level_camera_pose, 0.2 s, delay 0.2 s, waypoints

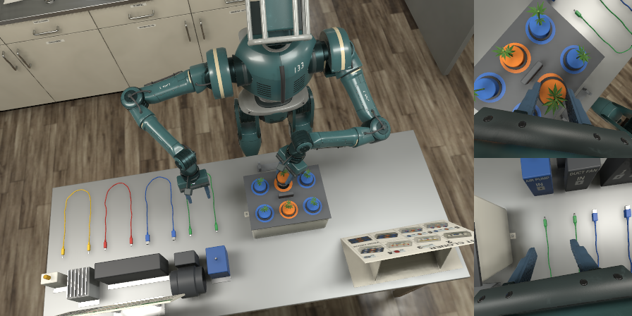R -265 1434 540, 8 94 -32, -97 0 -25, 62. L 61 1401 603, -28 94 -20, -58 0 81, 45. Base. Camera 1617, -7 90 44, 100 8 0
R434858385508594468403500475062 L515850401472594480442500581045 B500500500

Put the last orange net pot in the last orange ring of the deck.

L515862400472594480441500581035
